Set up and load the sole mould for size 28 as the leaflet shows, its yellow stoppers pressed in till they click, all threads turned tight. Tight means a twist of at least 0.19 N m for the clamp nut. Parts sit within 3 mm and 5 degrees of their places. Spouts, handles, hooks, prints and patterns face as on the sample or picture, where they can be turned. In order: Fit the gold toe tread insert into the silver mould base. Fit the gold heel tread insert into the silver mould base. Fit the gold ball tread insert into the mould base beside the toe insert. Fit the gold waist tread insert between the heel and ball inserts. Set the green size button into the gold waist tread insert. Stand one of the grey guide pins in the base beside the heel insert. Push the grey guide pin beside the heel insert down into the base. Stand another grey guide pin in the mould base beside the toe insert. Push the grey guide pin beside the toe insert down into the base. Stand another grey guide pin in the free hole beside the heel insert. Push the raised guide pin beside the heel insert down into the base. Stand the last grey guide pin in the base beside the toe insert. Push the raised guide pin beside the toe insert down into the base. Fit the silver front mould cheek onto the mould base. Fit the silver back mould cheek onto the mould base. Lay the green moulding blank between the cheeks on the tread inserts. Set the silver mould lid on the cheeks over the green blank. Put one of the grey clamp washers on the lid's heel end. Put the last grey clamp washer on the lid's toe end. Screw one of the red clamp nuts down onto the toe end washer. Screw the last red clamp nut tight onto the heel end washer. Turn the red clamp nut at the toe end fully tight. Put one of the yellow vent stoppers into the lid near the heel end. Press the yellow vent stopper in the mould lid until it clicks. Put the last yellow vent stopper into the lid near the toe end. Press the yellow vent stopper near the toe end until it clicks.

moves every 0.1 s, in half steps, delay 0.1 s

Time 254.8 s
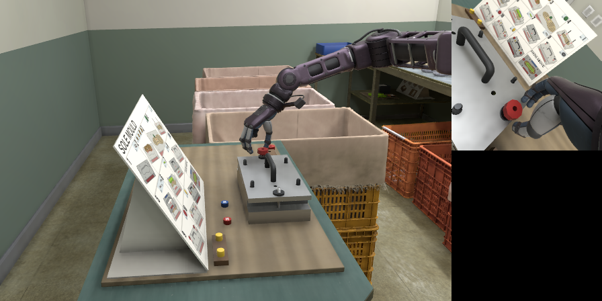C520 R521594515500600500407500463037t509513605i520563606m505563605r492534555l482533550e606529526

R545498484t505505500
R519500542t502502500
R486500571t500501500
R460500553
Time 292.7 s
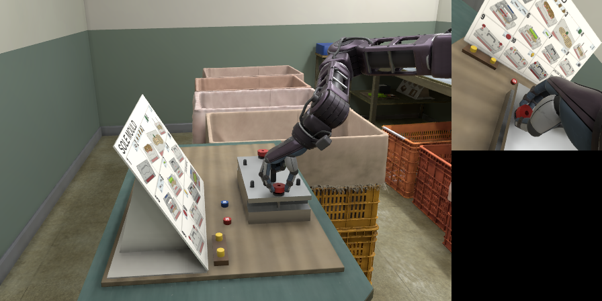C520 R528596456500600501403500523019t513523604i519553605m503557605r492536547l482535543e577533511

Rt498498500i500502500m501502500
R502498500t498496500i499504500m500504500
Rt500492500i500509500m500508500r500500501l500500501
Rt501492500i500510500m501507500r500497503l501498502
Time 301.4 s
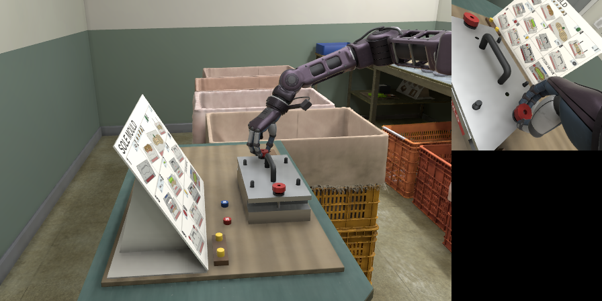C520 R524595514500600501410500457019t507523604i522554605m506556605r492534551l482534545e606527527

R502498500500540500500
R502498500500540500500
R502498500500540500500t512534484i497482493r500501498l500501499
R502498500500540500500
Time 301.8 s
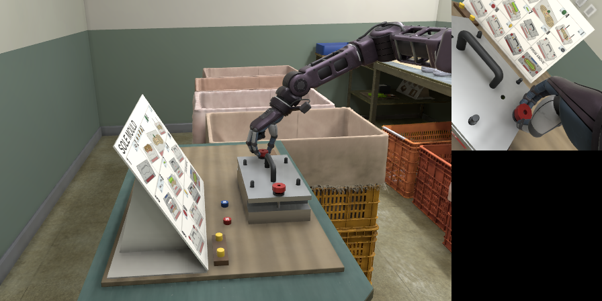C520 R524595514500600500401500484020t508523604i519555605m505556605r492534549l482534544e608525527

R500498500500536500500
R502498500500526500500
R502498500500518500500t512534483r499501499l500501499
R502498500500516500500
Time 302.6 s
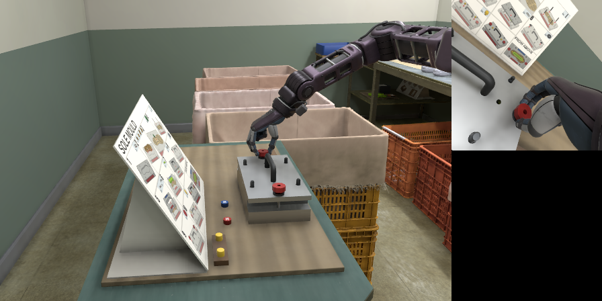C520 R524595514499600500400499501020t510523604i519555605m505556605r491535547l481535542e608525527

hold
R500498498500516500500
R500498498500530500500
R500498498502540500500
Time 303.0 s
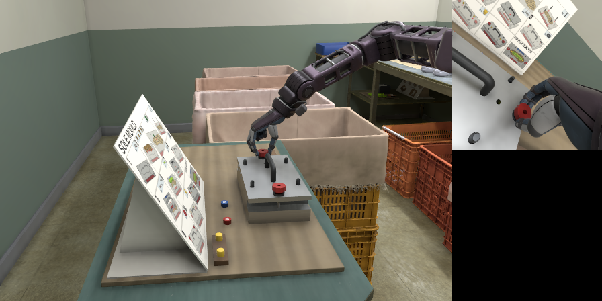C520 R524595514500600500400500509020t510523604i519555605m505556605r491535547l481535542e608526527

R500498498502538500500t512534483i498480492r500501500
R500498498500526500500
R500498500500514500500
R500498498
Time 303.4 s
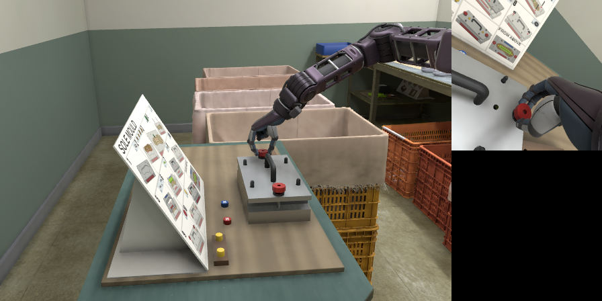C520 R524595515499600500404499527019t510523604i522554605m505555605r491536547l481536542e607526527

Rt514535483
hold
R500498498500508500500
R500498498500522500500
R500496498500536500500
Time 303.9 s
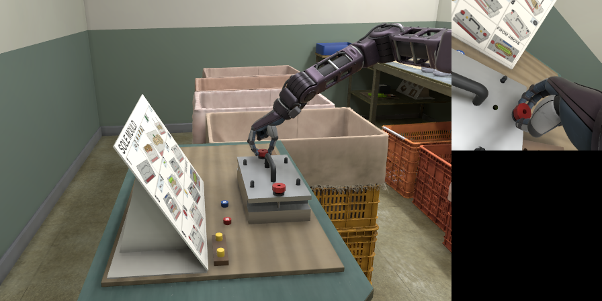C520 R524595515500600500404500529019t510523604i523554605m505555605r491536547l481536542e607527527

R500496498500540500500
R500496496500534500500t515535482i494480492
hold
hold
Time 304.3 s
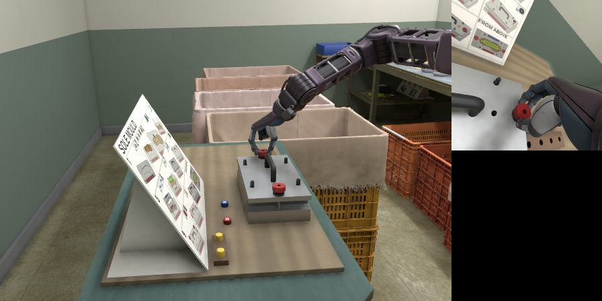C520 R524595514500600500413500550020t510523604i521555605m505555605r491536547l481536542e604527526

hold
hold
Rt516535482i497480492m499482492
hold
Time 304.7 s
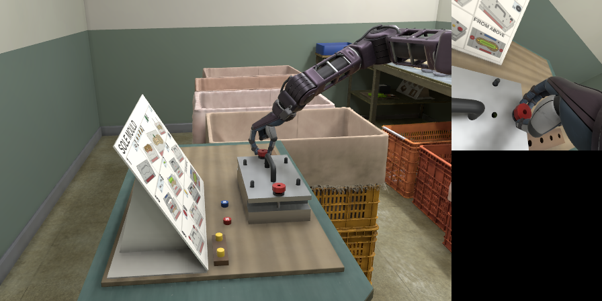C520 R524595514500600500414500550020t510523604i519555605m505555605r491536547l481536542e604527526

R502496500
hold
Ri499480492m501484492
hold
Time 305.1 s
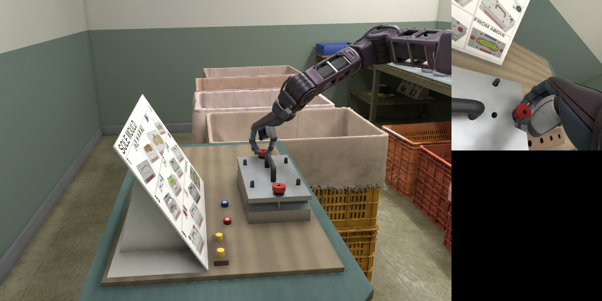C520 R524595514500600500413500550020t512522604i519555605m503554605r491536547l481536542e604527526

hold
R502496498500512500500e492494499
R502494498500518500500m502485494
R502494498502516500500
hold
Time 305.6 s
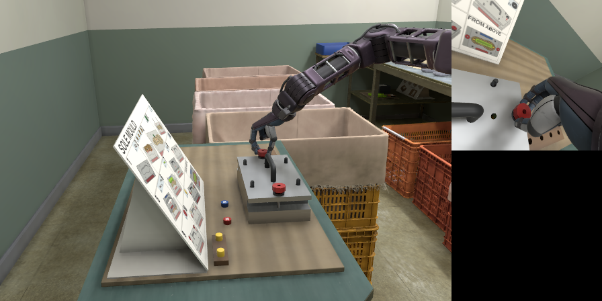C520 R524595515500600500417500556020t512522604i519555605m504554605r491536547l481536542e603527526

hold
Ri497479492m499484492
hold
R500496498500510500500
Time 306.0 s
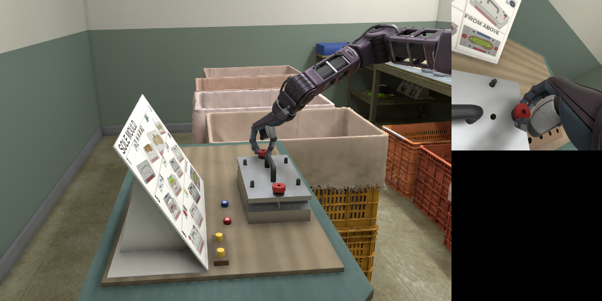C520 R524595515500600501417499556020t512522604i518556605m504554605r491536547l481536542e603527526

R502496498500522500500
R502496498500524500500
R502496498500516500500
hold
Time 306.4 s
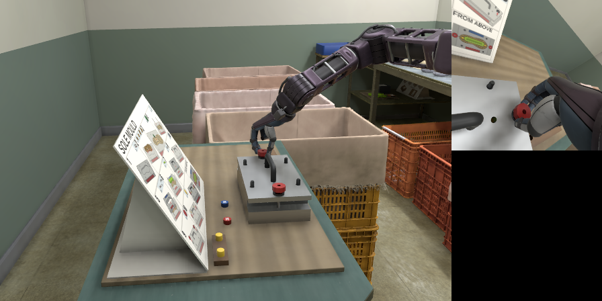C520 R524595515500600500424500565020t512522604i517556606m503554605r491536547l481536542e601527525

hold
Rt511528488i500484494m501489495
Rt504510498i500494499m501496499
Rt500499500i499501500m500501500
Rt500497500i498503500m499503500
Rt501495500i498505500m499505500
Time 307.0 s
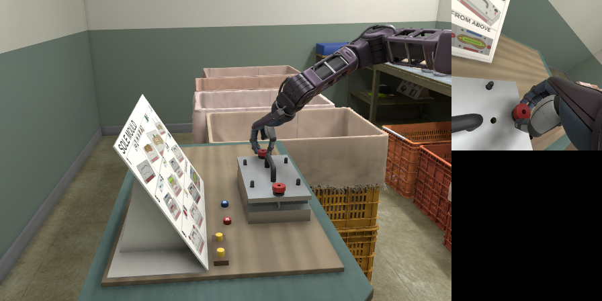C520 R524595515500600500424500565023t510521604i518557606m504556606r491536547l481536542e601527525

Rt502492500i500509500m500509500r500499504l500499503
Rt502494500i502507500m501506500r500499503
Rt501498500i502502500m502503500r500498506l500499504
Rr500500503l501498503
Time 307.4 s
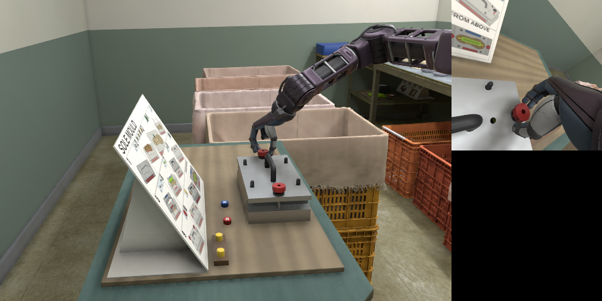C520 R524595515500600500425500566038t512514604i518565606m504563605r491535550l481535545e601527525

Ri501498500m501500500r500500503l501498503
Rt500501500r500500502
Rl501499502
Rr500500502
Rl500500501
R500498498r500500501
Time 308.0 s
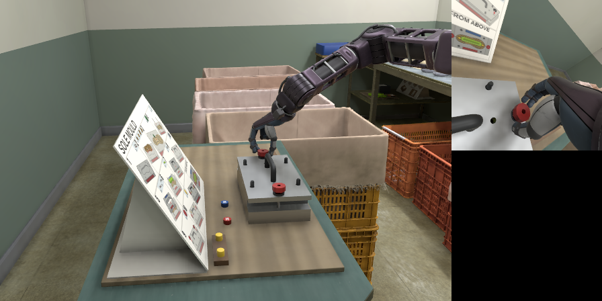C520 R524595515500600500425500566036t513515604i520563606m505563605r492534555l482532550e601527525

Rl500501501
R498500498
hold
R500500498
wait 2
R500480498t500505499i500496499m500497499
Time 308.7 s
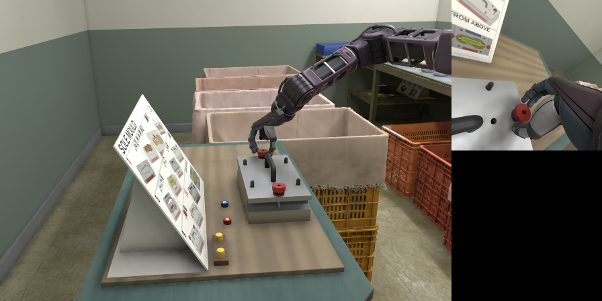C520 R524595515500600500425500566036t513515604i520563606m505563605r492534555l482533550e601527525

R498462496t501519496i499489498m500490497r500500499l500500498
R484442479500492500500t500507499i500495499m500496499r500499500l500500499
R469436459500482500500t502520494i499489497m500490497r500500498l500500498
R456444430500470500500t499493502i501503501m500503502r500500501l500500501e459472483
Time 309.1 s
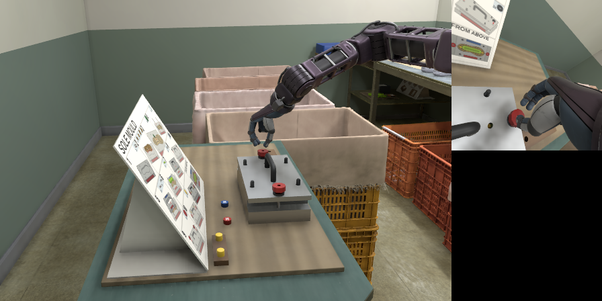C520 R521586511500600500421500562015t513528602i519555604m505556604r492534555l482533549e600524525

R453464412500466500500e452474478
R459486394500462500500
R469502389500464500500t500494501
R475512384500464500500
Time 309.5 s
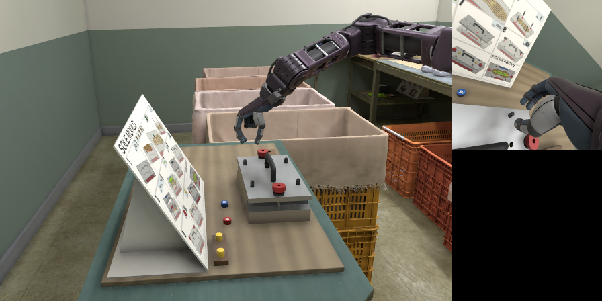C520 R513582493500600500409500542026t512521604i520559605m505559605r492534556l482533550e590521520

R479520384500468500500
R479526384500472500500e435508457
R479528386500478500500e434510450
R475528388500484500500e431514442
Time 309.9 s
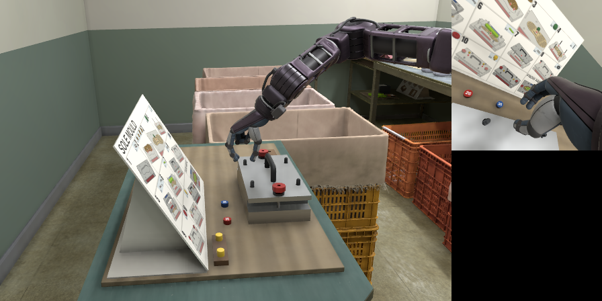C520 R509586472500600501403500524027t513520604i520559605m505559605r492534556l482533550e577522512

R473532387498488500500e433524438
R471530389498490502500e434524430
R473532389500490502500e436524424
R473530389500488500500
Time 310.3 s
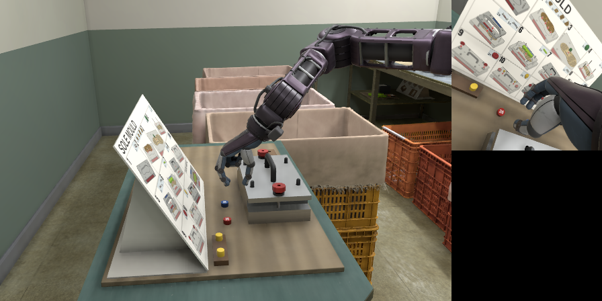C520 R503593451500600500401500517027t513520604i520559605m505559605r492534556l482533550e564527499

R473528387500484500500
R473528387500478500500
R477530390500476502500e461524416
R480532404500478502500
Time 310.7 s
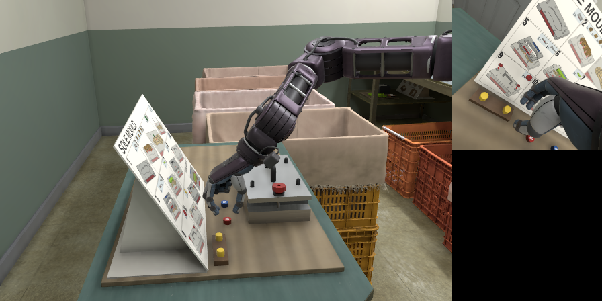C520 R497599430500600500400500504027t513520604i520559605m505559605r492534556l482533550e555532483

R484534422500482502500
R490534451500488500500
R496528472
R501516490
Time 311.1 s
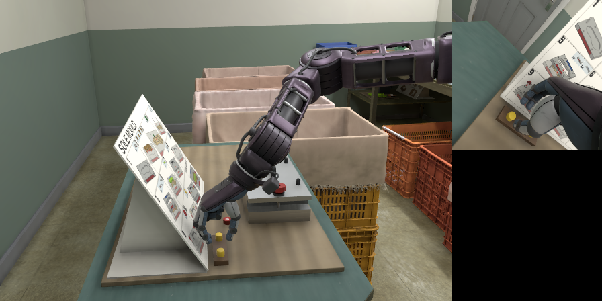C520 R495605419501600500400501495027t513520604i520559605m505559605r492534556l482533550e552537474

hold
hold
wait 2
R504510498500498502500
R506518498
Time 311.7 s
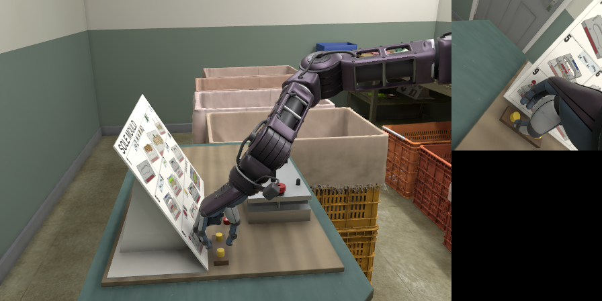C520 R495606418500600500400500495027t513520604i520559605m505559605r492534556l482533550e552538474

R506524498
R502520498
hold
hold
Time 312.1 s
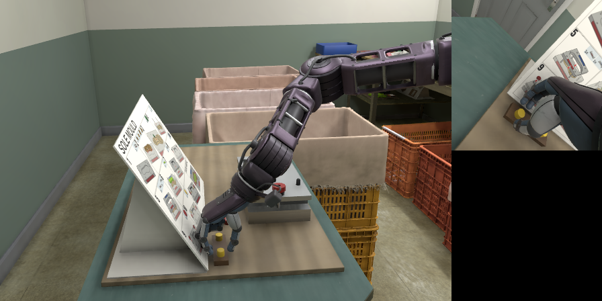C520 R495610418500600500400500494026t513520604i520559605m505559605r492534556l482533550e553540473

Rm501501500
hold
R502500498
Rt500504500i500495500m500495500
hold
Ri500494500
Rt500504500i500494500m500495500
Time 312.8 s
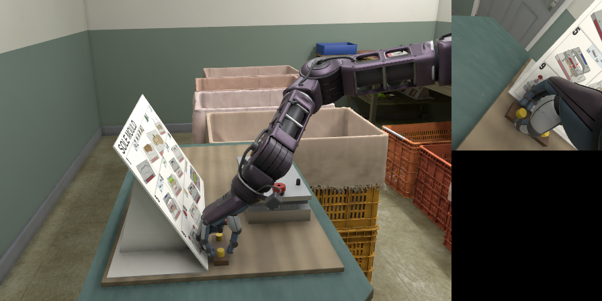C520 R495610418499600500400499494019t513523604i520555605m505554605r492534556l482533550e553541473

Ri500494500m500495500
Rt500503500i500494500m500495500
Rt500503500i500494500m500495500
Rt500499500m500495500
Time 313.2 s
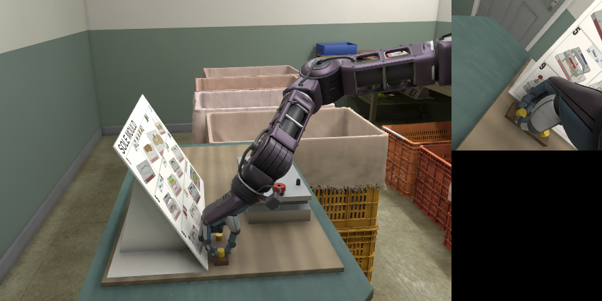C520 R495610418500600500400500494011t513525604i520548606m505549605r492534556l482533550e553541473

Ri499499499m500495500
Rt500505499i499497499m500499499
Rt501511497i499495498m500498498r500500498l500500498
R502500498t501510498l501500498
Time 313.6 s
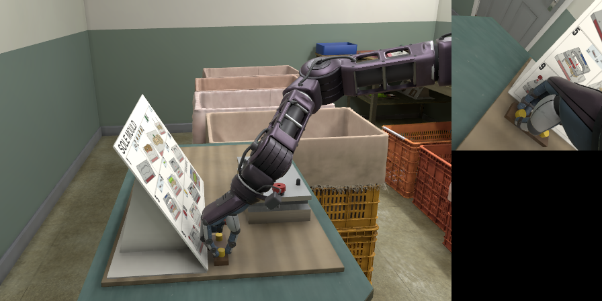C520 R495610418500600500400500494009t513525604i520547606m506547606r492534556l482533550e553541473

Rm499497498r500500497
Rm499496498l501500498
Ri498495498r500500498
Rr500500498l500500498
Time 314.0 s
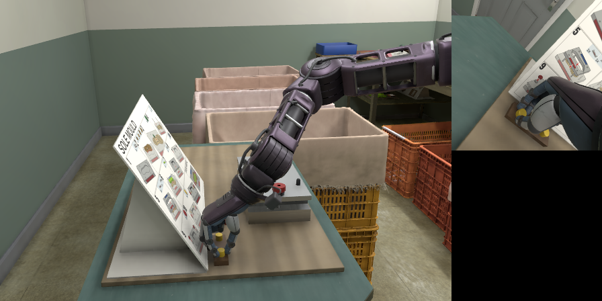C520 R495610418500600500400500494008t513526604i521546606m505547605r492534553l483533547e553541473

hold
R502498498t501509498r500500498l500500498
R502488498i499494498r500500498
R502474502r500500498l500501498
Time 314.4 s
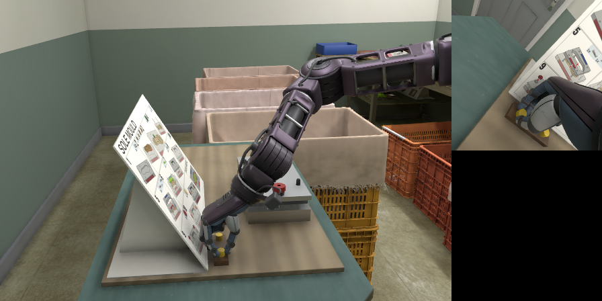C520 R495610418500600500400500494008t513526604i520547606m505547605r492534551l482533545e553540473

R509456517500496500500t501509497r500501498e504462528
R517446536500492500500t501510497
R529448561500486500500l500501499
R538454579502482498500m500496498r500501499
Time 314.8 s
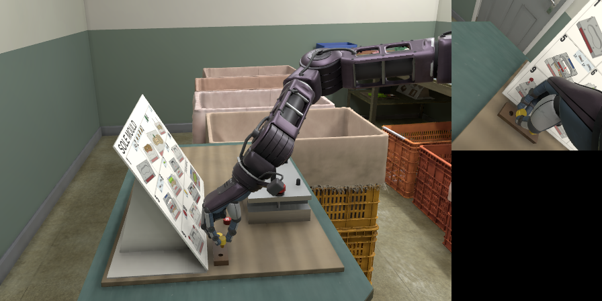C520 R497602423499600500400499491007t512527604i521546606m505547605r492534548l482534544e555533482

R540458594502478498500t501511497i498493498
R538460595502476496500
R536458593502474496500r500501499
R537458591502470498500e564448578
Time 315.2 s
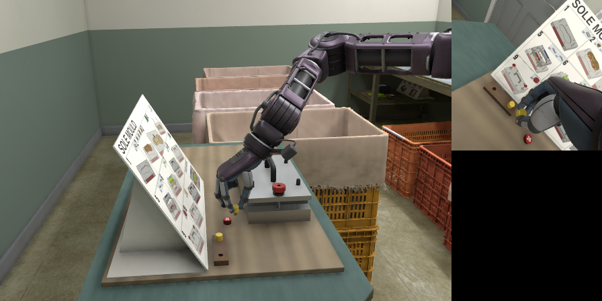C520 R505594441500600501403501476007t512527604i520546606m505547605r492535548l482535543e565526500

R541462592502468498500e570446572
R549466590502468498500
R564480581502470500500
R577490569502472500500
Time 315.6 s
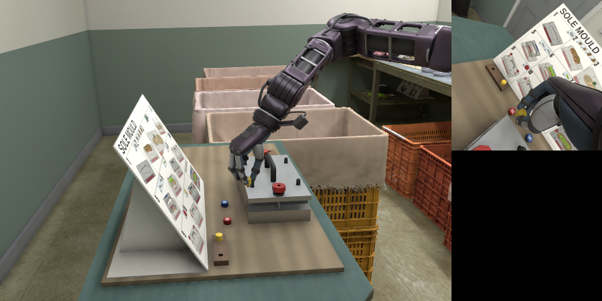C520 R513587458501600503410502457007t512527604i520546606m505547605r492536547l482535543e580518513

R574514546502476500500
R562530527502482500500
R537538511
R518532503
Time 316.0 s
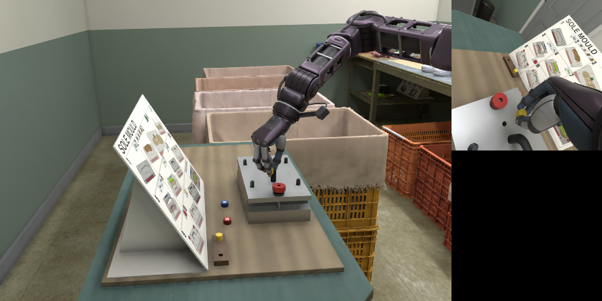C520 R526590467499600503417501444007t512527604i520546606m505547605r492536547l482535543e591520520

R504518498
hold
hold
hold
